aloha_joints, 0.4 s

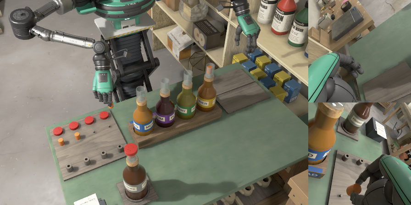R joints 90 67 -100 121 46 -74 84, 475 -259 151, -1 -1 -100, 93 -36 0, 6, tips 15 32 124, 16 62 125, 6 44 69, -10 41 61, -22 40 55. L joints 97 76 -89 107 -110 65 -140, 521 342 257, 0 -1 -100, -100 -7 0, 53, tips 15 -13 124, 24 -80 126, 7 -81 125, -10 -40 66, -22 -40 59. Torso joints 341. Base. Camera 1367 -437 1043, -65 27 -71, 41 91 -3
[1.687, 1.323, -1.550, 1.871, -1.914, 1.132, -2.448, 0.55, 0.015, -0.013, 0.124, 0.024, -0.080, 0.126, 0.007, -0.081, 0.125, -0.010, -0.040, 0.066, -0.022, -0.040, 0.059, 1.572, 1.171, -1.738, 2.112, 0.801, -1.298, 1.460, 0.06, 0.015, 0.032, 0.124, 0.016, 0.062, 0.125, 0.006, 0.044, 0.069, -0.010, 0.041, 0.061, -0.022, 0.040, 0.055, 0.341, 0.000, 0.000, 0.000]

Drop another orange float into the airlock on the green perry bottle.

[1.687, 1.323, -1.550, 1.871, -1.914, 1.131, -2.448, 0.55, 0.015, -0.013, 0.124, 0.024, -0.081, 0.126, 0.007, -0.081, 0.125, -0.010, -0.040, 0.066, -0.022, -0.040, 0.059, 1.654, 0.958, -1.617, 2.078, 0.953, -1.429, 1.396, 0.00, 0.015, 0.038, 0.123, 0.016, 0.057, 0.124, 0.006, 0.044, 0.070, -0.010, 0.040, 0.062, -0.022, 0.040, 0.055, 0.341, 0.000, 0.000, 0.000]
